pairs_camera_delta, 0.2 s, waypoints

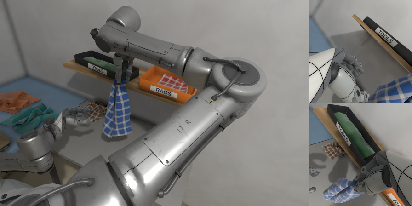R -136 -89 677, -17 90 40, 1 -40 92, 0, tips 17 44 135, 27 53 135, 6 53 136, -11 51 131. L -284 54 753, 80 -4 60, 52 54 -66, 43, tips 14 -21 134, 25 -81 135, 7 -81 135, -12 -81 131. Base. Camera 752, 13 -81 -57

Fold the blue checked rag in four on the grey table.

R: position x=+2 y=-1 z=+1 rotation rx=+2.0 ry=-8.1 rz=-3.7 thumb thumb_x=+3 thumb_y=+25 thumb_z=-10 index index_x=-4 index_y=-11 index_z=-5 middle middle_x=+0 middle_y=-8 middle_z=-4 ring ring_x=+0 ring_y=+1 ring_z=+0 | L: position x=+5 y=+0 z=-1 rotation rx=+0.2 ry=+2.3 rz=+1.1 grip=-1 thumb thumb_x=+0 thumb_y=+0 thumb_z=+0 index index_x=+0 index_y=+0 index_z=+0 middle middle_x=+0 middle_y=+1 middle_z=+0 ring ring_x=+0 ring_y=+0 ring_z=+0
